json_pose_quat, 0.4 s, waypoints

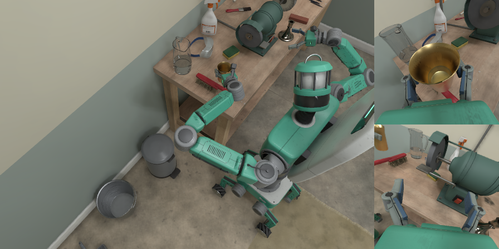R 373 -456 1107, 86 40 -30, 43 -90 3, 116. L 515 -50 1076, 76 -54 -37, -58 -82 0, 66. Base. Camera 0 750 2176, 34 -34 -88, -73 -69 -2
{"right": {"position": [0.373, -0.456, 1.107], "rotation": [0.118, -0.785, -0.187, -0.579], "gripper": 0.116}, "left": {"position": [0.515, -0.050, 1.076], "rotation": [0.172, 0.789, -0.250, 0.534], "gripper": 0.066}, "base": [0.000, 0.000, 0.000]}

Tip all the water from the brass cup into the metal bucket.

{"right": {"rotation": [0.118, -0.785, -0.186, -0.579]}, "left": {"position": [0.515, -0.049, 1.077], "gripper": 0.057}, "base": [0.015, 0.109, -0.025]}
